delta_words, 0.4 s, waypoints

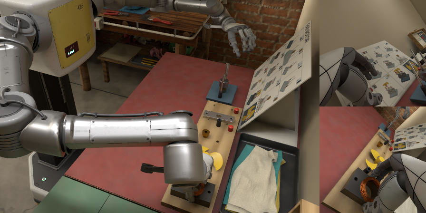R 95 633 448, 9 99 -4, 39 0 92, 51, tips 13 17 134, 26 84 135, 7 84 135, -11 44 64. L 342 557 1053, 19 69 -70, -33 72 61, 39, tips 14 -23 134, 25 -79 136, 7 -79 135, -11 -80 132. Base. Camera 677, 0 63 78, 100 -1 0

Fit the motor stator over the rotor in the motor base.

R up 3 close 14t505549483i497474494m499474492r500501497 L right 0t500500500m500500500 B500500500
